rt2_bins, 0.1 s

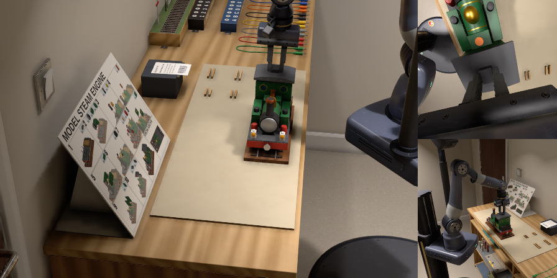R 298 321 1036, 2 2 -100, 66 75 3, 21. Base. Camera -1068 1406 1904, 71 -45 -54, -54 -84 0

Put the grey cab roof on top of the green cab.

0 128 128 128 129 128 128 255 128 128 128
